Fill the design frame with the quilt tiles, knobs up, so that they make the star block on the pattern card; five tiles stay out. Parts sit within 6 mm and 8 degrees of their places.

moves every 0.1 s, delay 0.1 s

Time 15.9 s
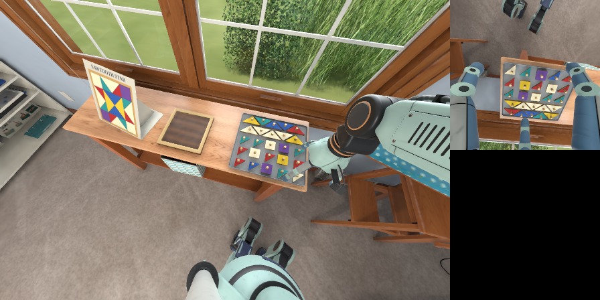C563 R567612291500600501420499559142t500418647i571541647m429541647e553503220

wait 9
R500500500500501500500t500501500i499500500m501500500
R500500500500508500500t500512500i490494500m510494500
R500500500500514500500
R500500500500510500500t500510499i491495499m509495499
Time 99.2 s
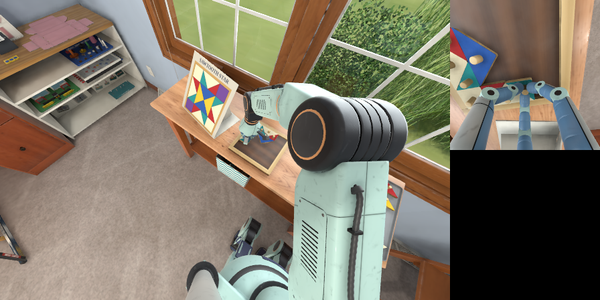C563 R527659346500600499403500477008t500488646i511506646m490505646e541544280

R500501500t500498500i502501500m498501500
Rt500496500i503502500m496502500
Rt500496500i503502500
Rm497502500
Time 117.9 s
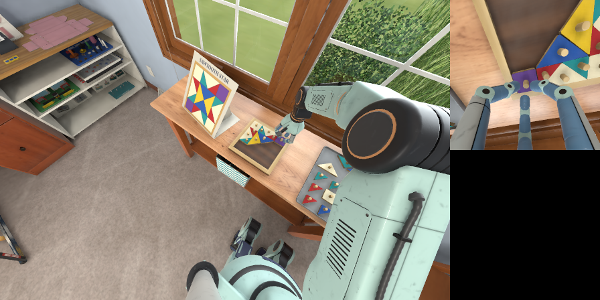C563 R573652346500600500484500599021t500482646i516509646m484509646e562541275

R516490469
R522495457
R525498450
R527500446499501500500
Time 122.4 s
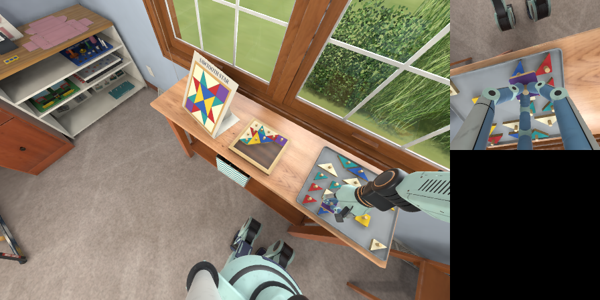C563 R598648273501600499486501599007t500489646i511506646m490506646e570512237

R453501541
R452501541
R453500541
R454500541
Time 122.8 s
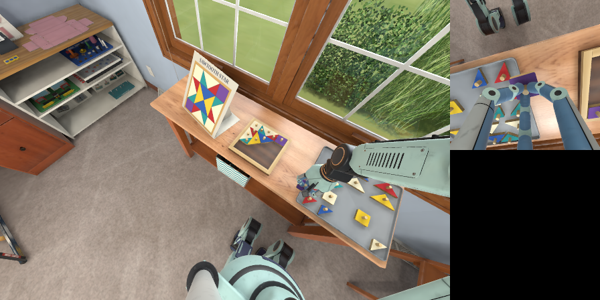C563 R577648291501600499486501599007t500489646i511506646m490506646e563514245

R453501540
R453501540
R453501541
R454501541
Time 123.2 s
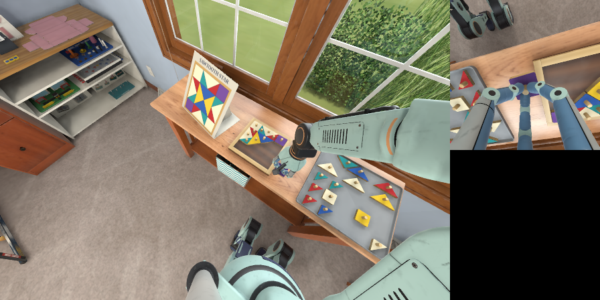C563 R556648308501600499486501599007t500489646i511506646m490506646e556518254

R454501541
R453501541
R454501540
R456502538
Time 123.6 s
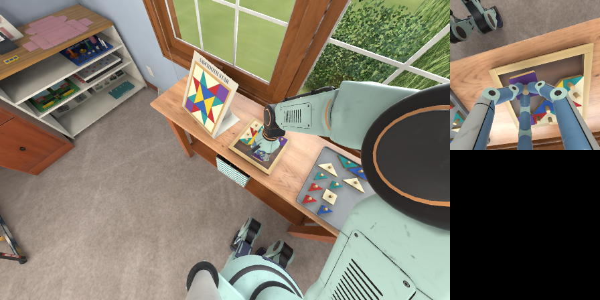C563 R536648326500600499486501599007t500489646i511506646m490506646e547526265

R461505534
R468509528501500500500
R477512519
R487514511
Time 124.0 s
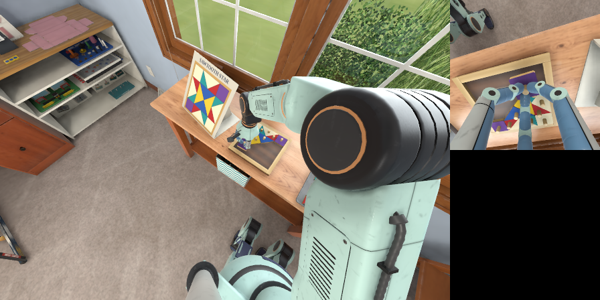C563 R521651338501600499486501599007t500489646i511506646m490506646e539535273

R495511505
R500508501
R501504500
R500502500
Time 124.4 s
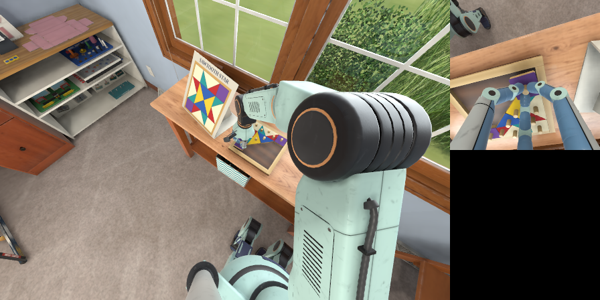C563 R520655339500600500486500599007t500489646i511506646m490506646e538537275

hold
Ri490496495m509494495
hold
hold
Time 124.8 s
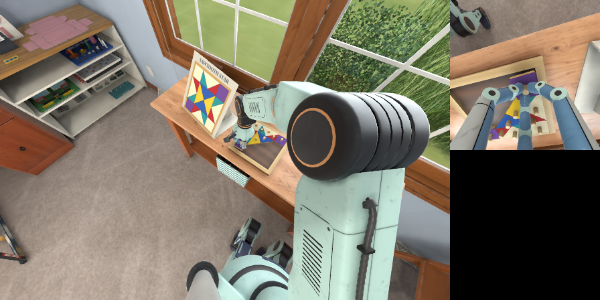C563 R520655339500600500486500599007t500489646i511507646m490506646e538538275

R501501500500501500500
R501502499500504500500
R500503499500505500500
R500505500
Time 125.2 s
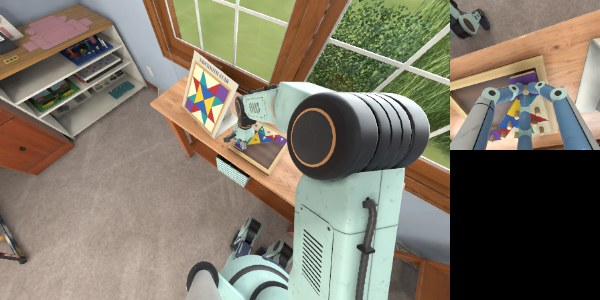C563 R520656339500600500490500600007t500489646i511507646m490506646e538538276

R500505500500501500500
R499505500
R499504500
R499503501
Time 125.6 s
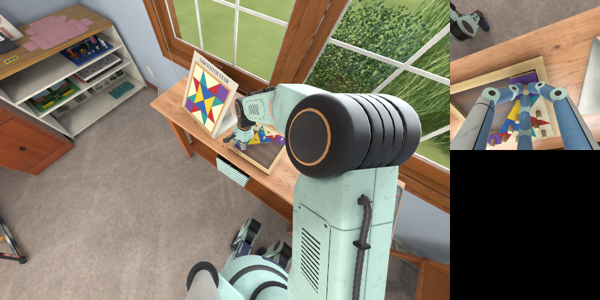C563 R520658339500600500491500600007t500489646i511507646m490506646e538539276

R499503501t500503499i495497498m505497498
R500502500t500499500i499500500m501500500
Rt500498500i502501500m498501500
Rt500496500i503502500m496502500
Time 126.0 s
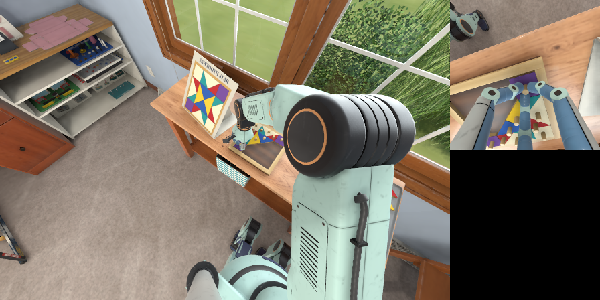C563 R520659339500600500491500600010t500488647i512507647m489506647e538540277

Rt500494499i505503499m495503499
Rt500495500i504502500
Ri502501500
R500497500
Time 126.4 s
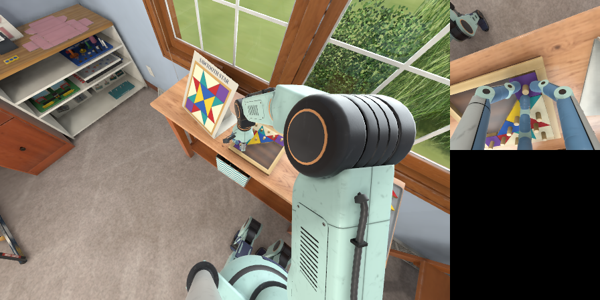C563 R520659339500600500491500600020t500482646i516509646m484509646e538540277

R500490500
R501484499
R503481498
R512483495500501500500
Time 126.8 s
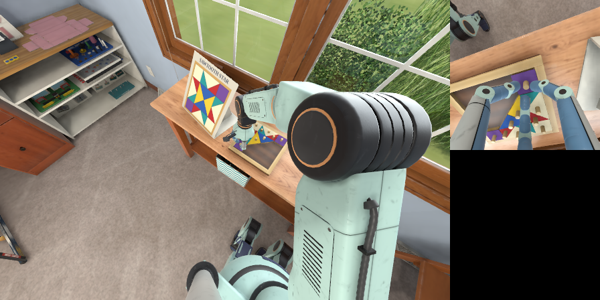C563 R520653339500600500491500600021t500482646i516509646m484509646e539536274

R525488489500503500500
R538493483500504500500
R548497478500504500500
R553499476500505500500
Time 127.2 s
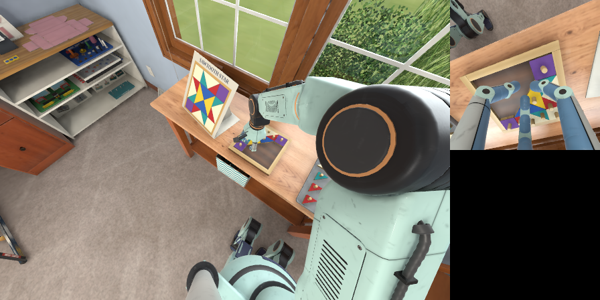C563 R536650332500600500496500600021t500482646i516509646m484509646e547529268

R555500474499505500500
R555500474499505500500
R555500475500505499500
R555500475500506499500
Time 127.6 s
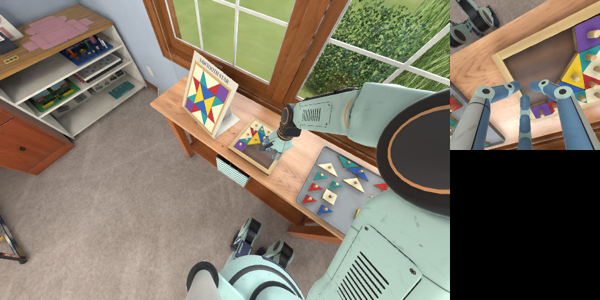C563 R560650321499600500504500600021t500482646i516509646m484509646e558524261

R555499474499506499500
R555500474499505499500
R555500475500505500500
R555500475500505500500
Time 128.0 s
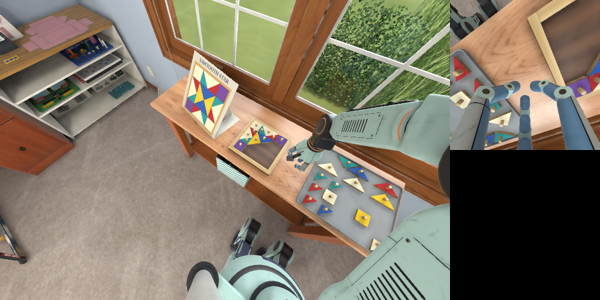C563 R585650310499600500513500599021t500482646i516509646m484509646e568522255

R555500474499505499500
R554500474499505499500
R554500475499505499500
R550502477500505499500
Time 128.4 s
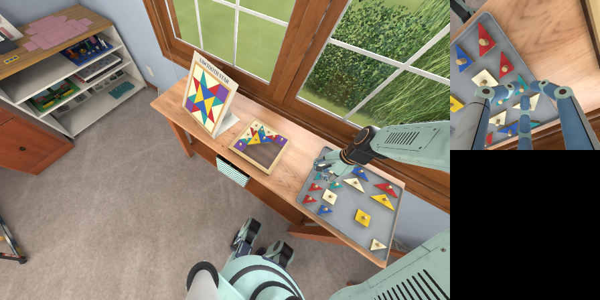C563 R609650299499600500520500598021t500482646i516509646m484509646e577523251

R544507480500505499500
R532511485
R520513491500502499500
R510513496
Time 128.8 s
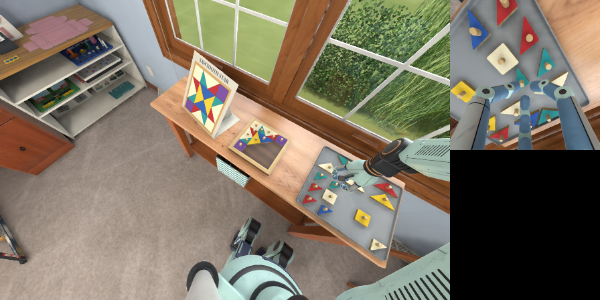C563 R624654292500600500525500597021t500482646i516509646m484509646e585527250

R504509499
R501506500
R500503500500500500500
hold
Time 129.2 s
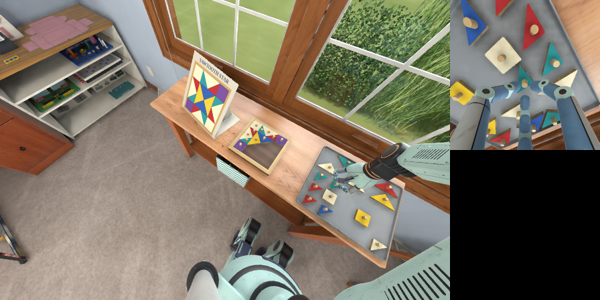C563 R625657292500600500525500597021t500482646i516509646m484509646e586529251

hold
R499505500
R499509499
R500510499t500503499i496498499m504498499
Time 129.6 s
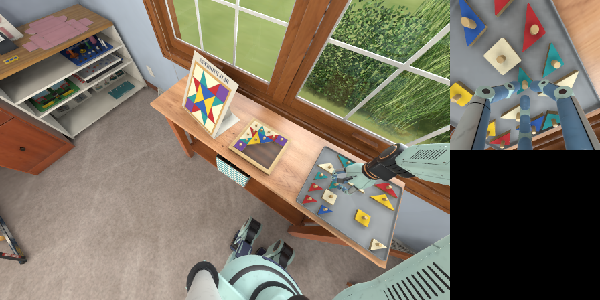C563 R625659292500600500525500597021t500482646i516509646m484509646e587530252

R500509500t500504500i497498500m503498500
R500506500t500504501i497498501m503498501
R500503500t500504501i497498501m503498501
Rt500505500i496498500m504498500
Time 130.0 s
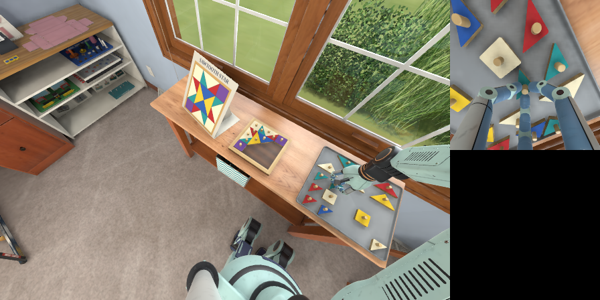C563 R625662292500600500526500597013t500487647i513507647m487507647e588531253

R500501500t500506500i495497500m505497500
Rt500501499i498499499m501499499
Rt500504498i494497497m505497497
R500499500t500507496i490494494m510494494
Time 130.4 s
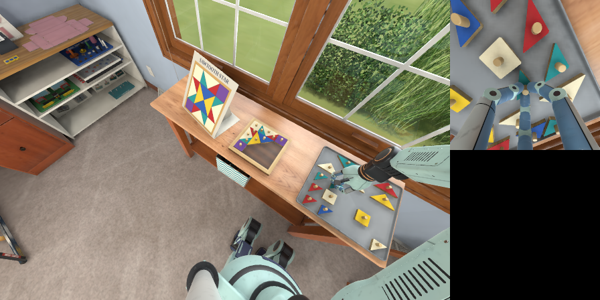C563 R625662292500600500526500597009t500488647i511506647m489506647e588531253

R500490500t500508496i490494494
R499480500
R498474502
R494474505
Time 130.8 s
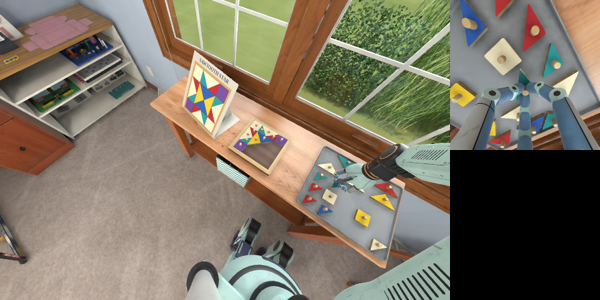C563 R624654292500600500526500597007t500489647i510506647m489506647e585527250

R484480514
R472487523
R461494532
R455498537
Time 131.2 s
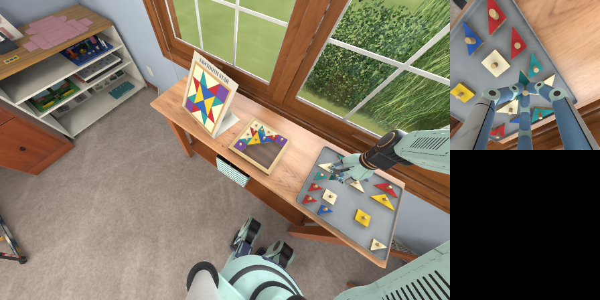C563 R613648301500600500526500597007t500489647i510506647m489506647e578524251

R452500540
R451500540
R450500540
R450501540
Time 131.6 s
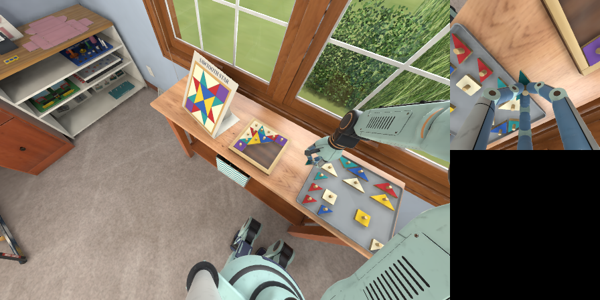C563 R591648319500600500526500597007t500489647i510506647m489506647e570526259

R451501540
R453501538
R458505534500500500500
R466509528
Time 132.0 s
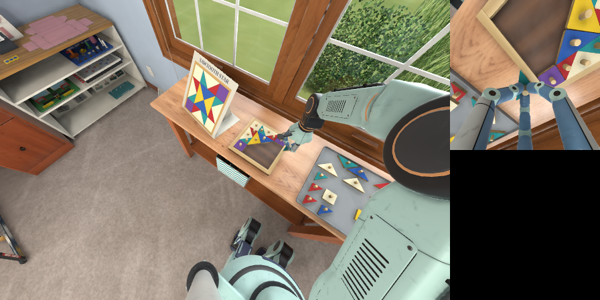C563 R570649335500600499526501597007t500489647i510506647m489506647e561532268

R477513519
R487514510
R495512504
R499508501
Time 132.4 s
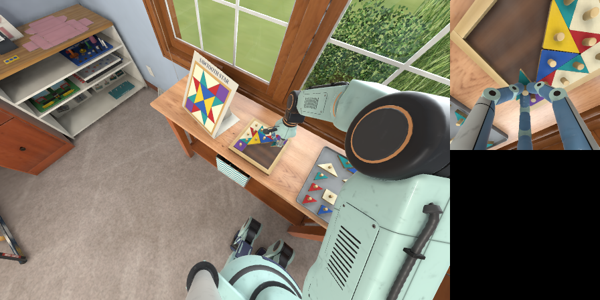C563 R563654340500600499526501597007t500489647i510506647m489506647e558538274

R500504500
hold
R500500500
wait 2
R500501500500499500500
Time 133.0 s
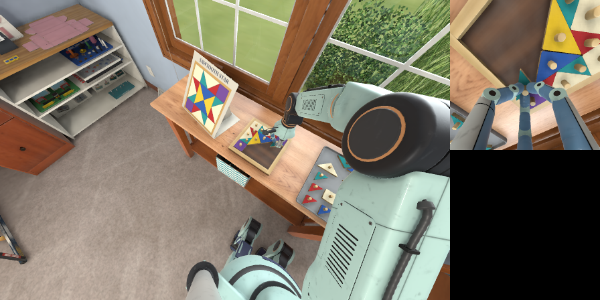C563 R563656341500600500526500597007t500489647i510506647m489506647e558538274

R500503499500498500500
R500504499500498500500
R500505500
R500505501
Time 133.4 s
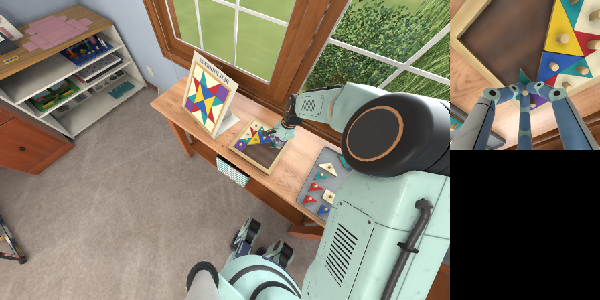C563 R563657340500600500523500597007t500489647i510506647m489506647e558539275

R501505501
R501504501
R501504501
Rt500504498i495498497m505497497
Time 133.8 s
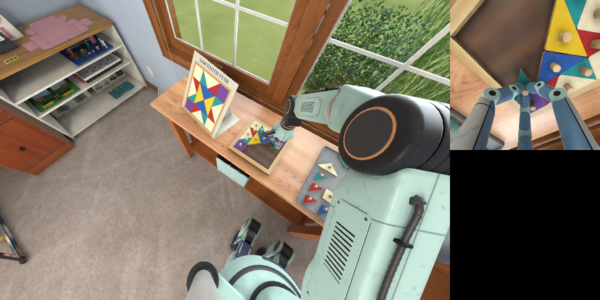C563 R563659341500600500523500597007t500489647i510506647m489506647e559540275

R500501500t500499500i499500500m501500500
R500501500t500498500i502501500m498501500
Rt500496500i504502500m496502500
Rt500493500i506503500m495503500
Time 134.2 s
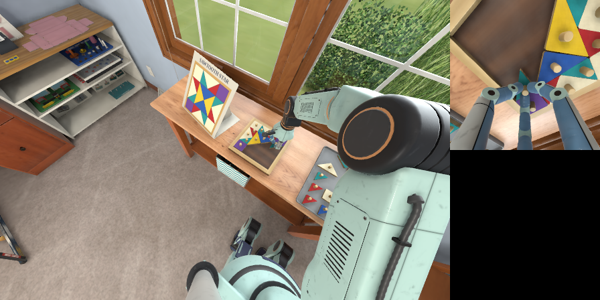C563 R563660341500600500523500597012t500487647i512507647m487507647e559541276

hold
Rt500497500i502501500m498501500
hold
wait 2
R500492500
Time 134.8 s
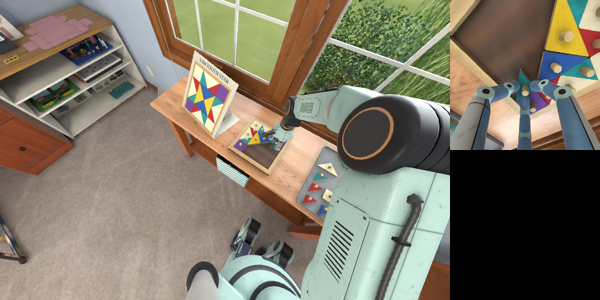C563 R563660341500600500523500597021t500481647i516509647m484509647e559541276

R501485500
R503482498
R507481496500501500500
R519485489500504500500
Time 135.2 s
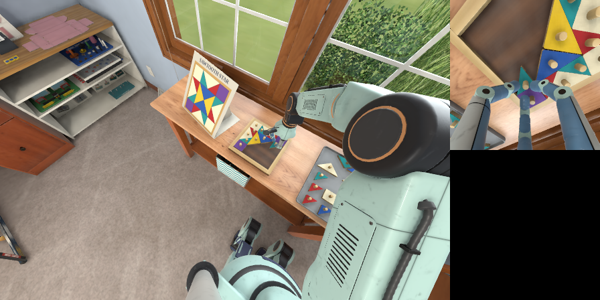C563 R564653340500600500524500597021t500481647i516509647m484509647e559536272

R532491480500507500500
R544495473500510500500
R552498468500512500500
R556500466499512500500
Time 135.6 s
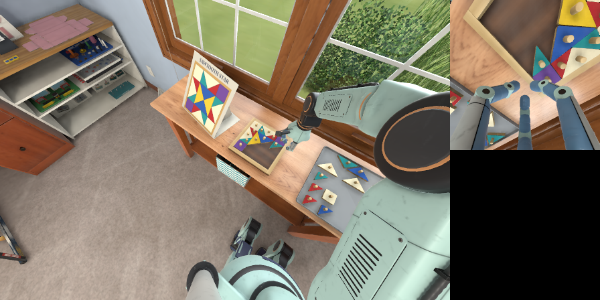C563 R580650331500600500535500594021t500481647i516509647m484509647e567531265

R557500466499512500500
R557500465500512500500
R556500465500512499500
R557500465499512499500
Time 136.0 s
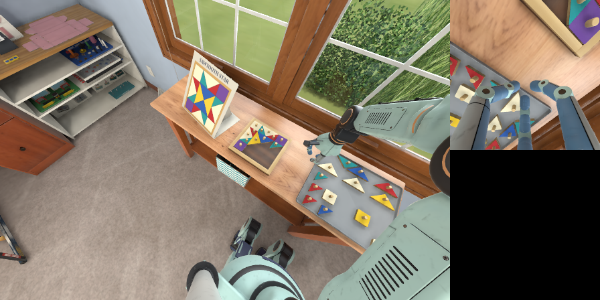C563 R606650316499600500552500585021t500481647i516509647m484509647e577529258

R557500465499512500500
R557500465500512500500
R557500465500513499500
R556500466499513499500
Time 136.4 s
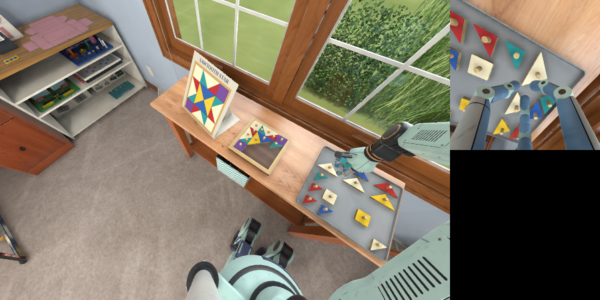C563 R631650301499600500567500574021t500481647i516509647m484509647e588531252

R557500466499512499500
R556501466500512499500
R554501467500512499500
R547504471500510499500
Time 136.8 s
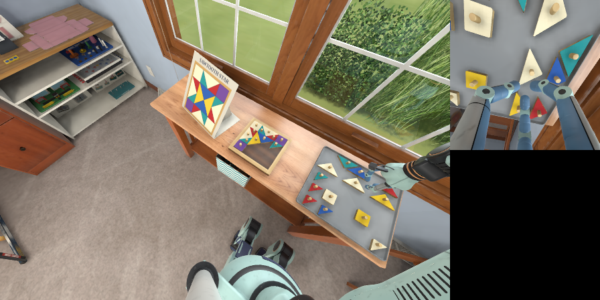C563 R656650286499600500580500560021t500481647i516509647m484509647e600537246

R539509476500508499500
R527513483499506499500
R515514491499503500500
R506511496
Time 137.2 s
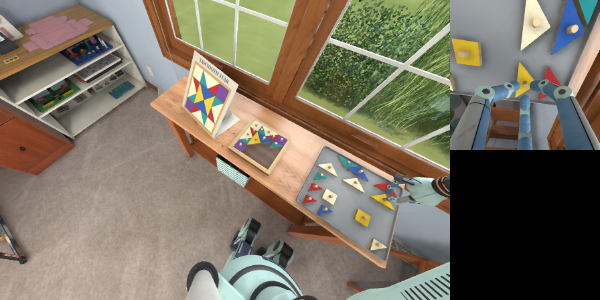C563 R671654277499600500586501551021t500481647i516509647m484509647e608544243

R501507499
R500504500
R500502501
hold
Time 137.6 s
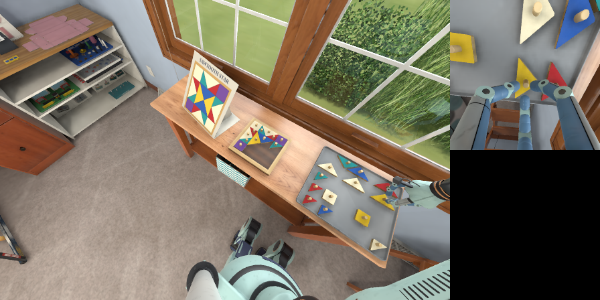C563 R672657276500600500586501551021t500481647i516509647m484509647e609546244

R499500500
hold
hold
R500505500
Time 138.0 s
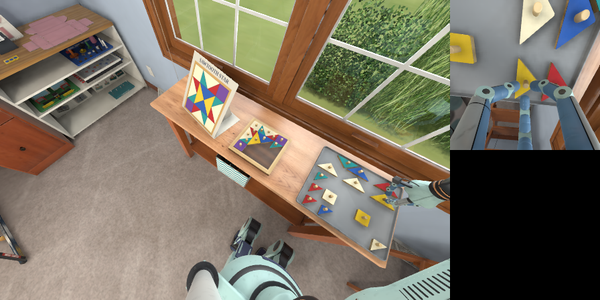C563 R672657276500600500586500551021t500481647i516509647m484509647e609545244

R500510500t500501500i499499500m501500500
R500511500t500505498i495497498m505497498
R500509500t500505500i496498500m504498500
R500506500t500505500i496498500m504498500
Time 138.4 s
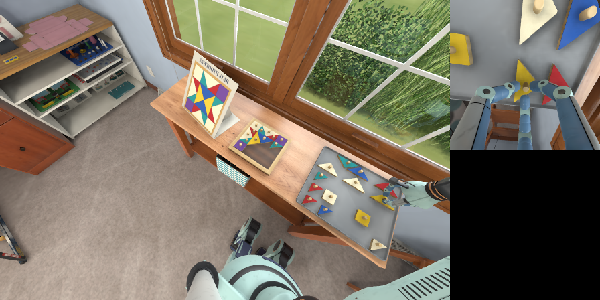C563 R672660276500600500586500551016t500484646i514508646m486508646e610548244

R500503500t500503501i497498501m503498501
R500501500t500505500i496498500m504498500
Rt500501500i499500500m501500500
Rt500503498i495497497m505497497
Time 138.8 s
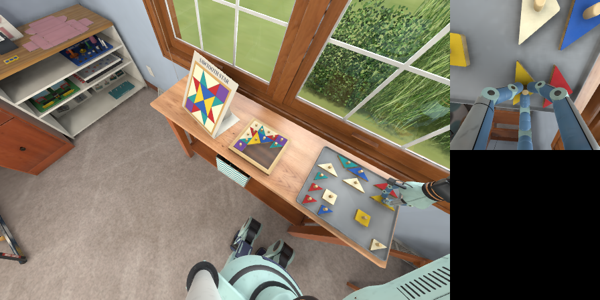C563 R672662276500600500586500551009t500488647i511506647m489507647e610548244

Rt500506496i491495494m509495494
R500499500t500507496i490494494m510494494
R500490500i491495495
R499481501m509495495
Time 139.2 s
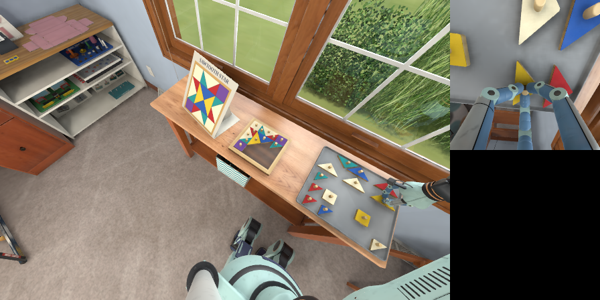C563 R672660276500600500586500551007t500489646i510505646m490506646e610547244

R497475502
R493473504500498500500
R481479510500492500500
R468487517500487500500
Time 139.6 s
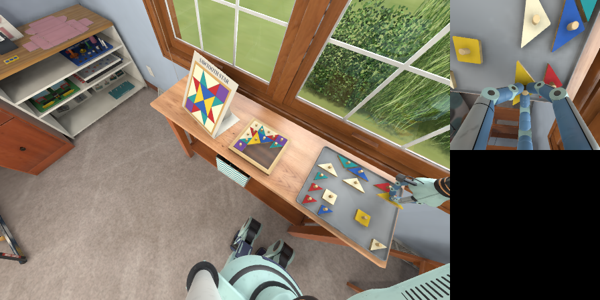C563 R668650279500600500583500555007t500489646i510506646m490506646e604540244

R456494523500484500500
R448498528500481501500
R444499530500479501500
R443500530500479501500
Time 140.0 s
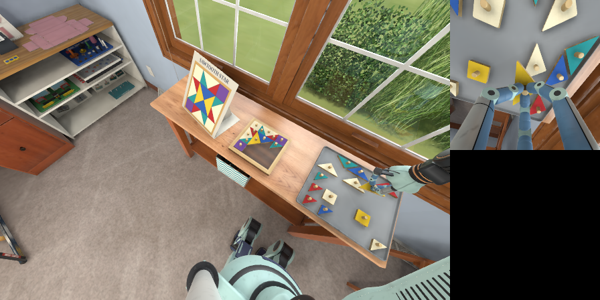C563 R646648290500600500565500576007t500489646i510506646m490506646e593532248

R443500530500479500500
R443500530500478500500
R442500530500478501500
R443500530500479501500
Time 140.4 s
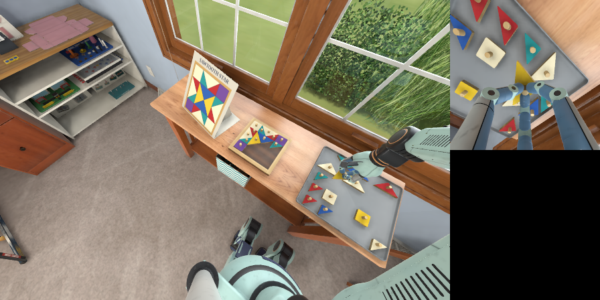C563 R620648303501600500536500593007t500489646i510506646m490506646e581527252

R443500530500479501500
R443500530500479501500
R444500530500479501500
R443500530500478501500
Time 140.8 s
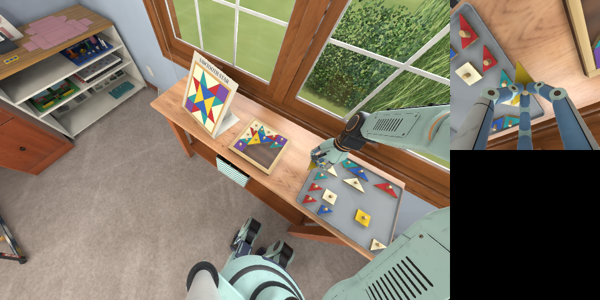C563 R595648316501600499504501600007t500489646i510506646m490506646e571526258

R443500530501479501500
R443500530501479501500
R444500529500479501500
R445501529500479501500
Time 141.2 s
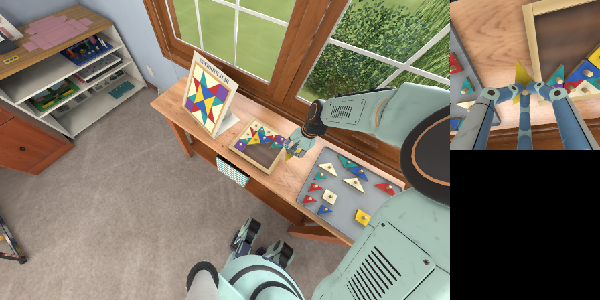C563 R569648329500600500472501596007t500489646i510506646m490506646e561528265

R452505525500482501500
R460509521500485501500
R473513514501490501500
R485514508501495500500
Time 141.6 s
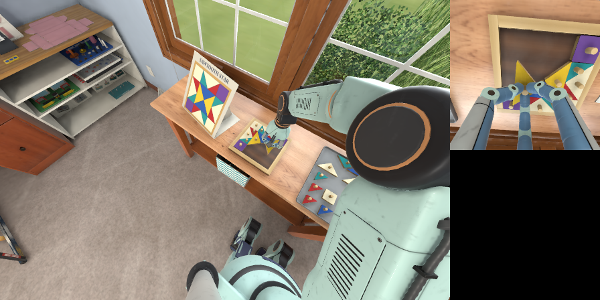C563 R552652337500600499451501587007t500489646i510506646m490506646e553534271

R494511503501498500500
R498508501
R500504500
R501502500
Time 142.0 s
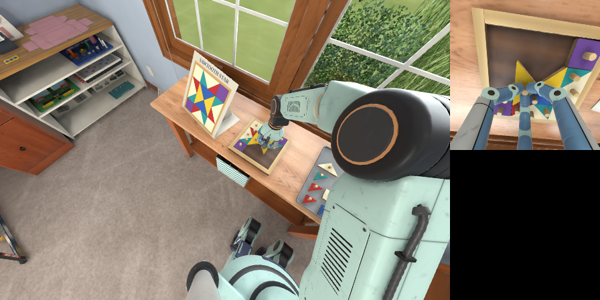C563 R550655338500600500449500586007t500489646i510506646m490506646e552536273

hold
hold
hold
R500500499500499500500
R500501499
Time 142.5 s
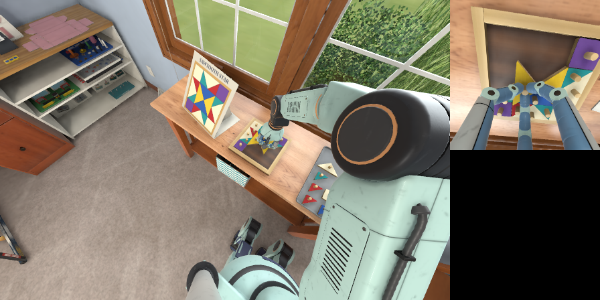C563 R550656338500600500449500586007t500489646i510506646m490506646e553536273

R500503500
R500505500
R501505500
R503505501
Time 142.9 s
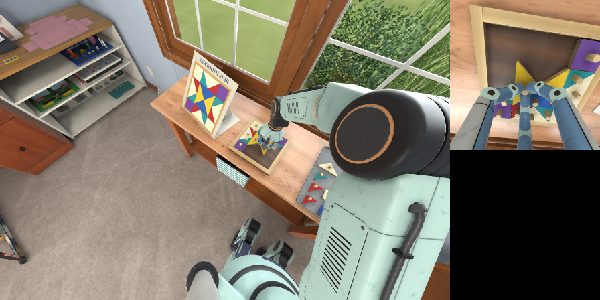C563 R550657338500600500449500586007t500489646i510506646m490506646e553537274

R503504502
R503503502
R502503502t500504498i494497497m506496497
R501502501t500501499i499499499m501499499
